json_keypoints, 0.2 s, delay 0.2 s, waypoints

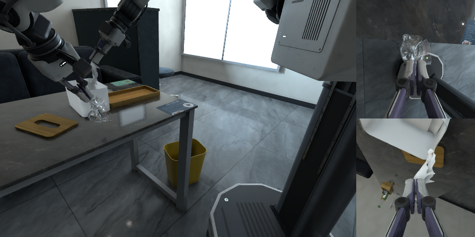R 767 -183 970, 57 30 -76, -77 50 -38, 2. L 699 93 927, -17 -48 -86, -56 -67 48, 2. Camera 479 547 1096, -3 -89 -45, -100 2 4
{"right": {"points": [698.6, -218.3, 1061.9, 775.7, -188.2, 974.4, 759.0, -177.3, 966.1]}, "left": {"points": [718.6, 150.6, 1030.7, 692.6, 85.7, 932.6, 704.7, 100.2, 922.2]}}

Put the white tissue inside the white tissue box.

{"right": {"points": [757.3, -243.2, 1069.7, 825.5, -228.7, 971.5, 809.9, -217.4, 964.5]}, "left": {"points": [718.3, 150.2, 1031.1, 692.8, 85.5, 932.8, 704.1, 99.0, 923.0]}}
